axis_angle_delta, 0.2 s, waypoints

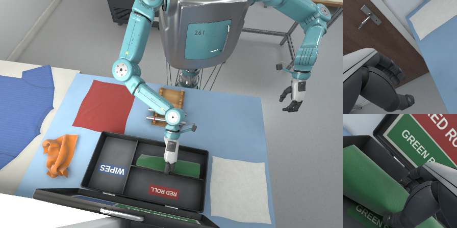R 618 -262 914, 27 -11 -96, 89 -35 29, 52, tips 16 14 124, 22 80 125, 4 81 125. L 457 312 992, 0 0 -100, -100 8 0, 34, tips 15 -23 124, 21 -71 126, 4 -71 125. Base. Camera 765 -314 1683, -45 12 -89, 19 98 3

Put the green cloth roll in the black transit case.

right position: -0.7 0.3 -0.4; rotation: 0.62 0.79 0.00 1.1; gripper: 3.8; thumb: 0.3 3.8 -1.1; index: -0.1 -2.3 -0.5; middle: 0.0 -1.6 -0.3
left position: 0.0 0.0 0.0; thumb: 0.0 0.0 0.0; index: 0.0 0.0 0.0; middle: 0.0 0.0 0.0
base: 0.0 0.0 0.0
